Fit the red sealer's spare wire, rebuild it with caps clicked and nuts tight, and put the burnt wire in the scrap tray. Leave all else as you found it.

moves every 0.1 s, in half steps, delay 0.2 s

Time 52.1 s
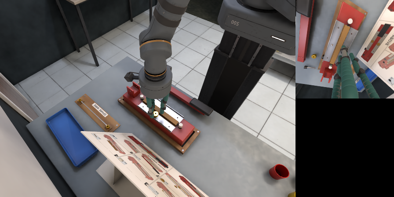C553 R499645342500600499536500407034e526519346

R498514500
R500508500
R500504500500498500478
hold
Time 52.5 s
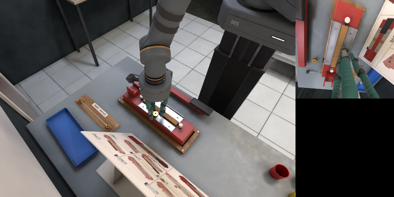C553 R499649342500600499529499404034e525522346

hold
hold
R500500500
R500500500
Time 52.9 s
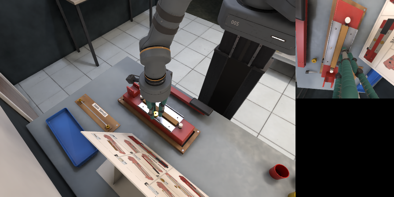C553 R499649342500600499530499405022e525522346

hold
hold
R500500500500498500500
R500500500500460500500
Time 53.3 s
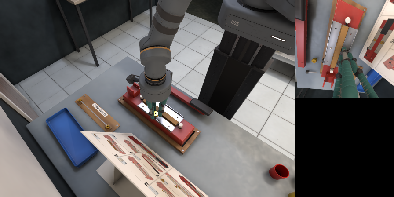C553 R499649342500600499530499405020e525522346

R500500500500412500500
R500500500500386500500
R500500500498380500500
R500500500498380500500e498496500
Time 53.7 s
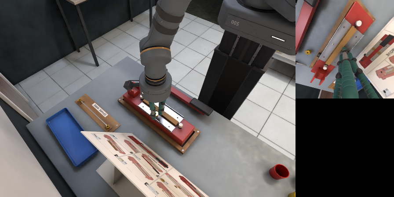C553 R499649342500600500567500425020e524522345

R498500500498380500500
R498500500498380500500
R498500500498380500500
R498500500498380500500
